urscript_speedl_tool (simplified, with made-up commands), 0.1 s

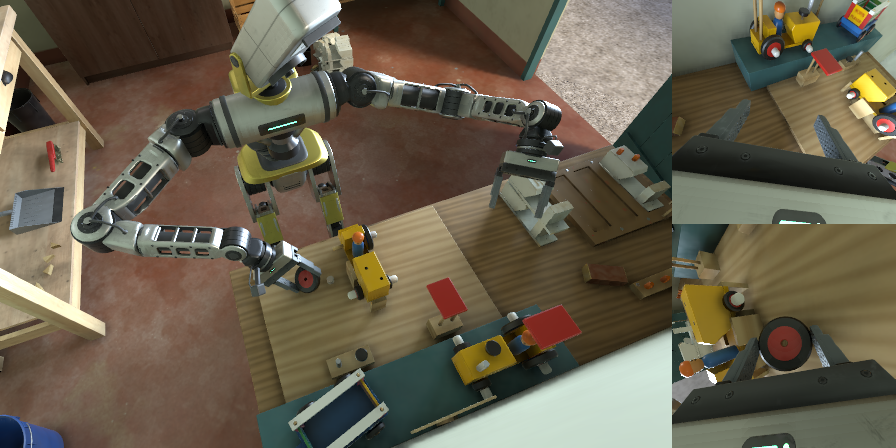R -115 841 372, 66 75 -9, -74 61 -28, 70. L 381 700 477, -24 61 -75, -95 0 30, 90. Base. Camera 918, -4 84 54, 100 5 0

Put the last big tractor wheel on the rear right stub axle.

right: speedl(in_tool([-0.076, -0.029, 0.001, 0.25, -0.28, 1.50]), a=5)
right: rq_move(115)
left: speedl(in_tool([0.000, 0.000, 0.000, 0.00, 0.00, 0.00]), a=5)
left: rq_move(47)
set_base([0.000, 0.000, 0.00])
